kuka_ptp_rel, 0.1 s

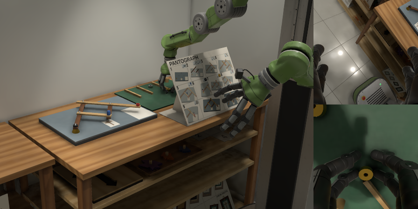R joints 91 26 18 23 22 -80 -45, 74 -683 23, 0 0 -100, 92 -39 0, 13, tips 19 -13 146, 18 16 147, -18 20 147, -18 -20 146. L joints 21 -16 49 84 85 -124 100, 522 192 312, 41 -55 -73, -52 -80 31, 126, tips 18 74 147, 18 -74 147, -18 -74 147, -18 74 147. Torso joints 836. Base. Camera 1363 1032 809, -53 -76 -38, -82 57 2

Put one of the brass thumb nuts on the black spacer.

R: GRIP(4.9)
R: SET_thumb({thumb_x 0.0, thumb_y 1.2, thumb_z 0.0})
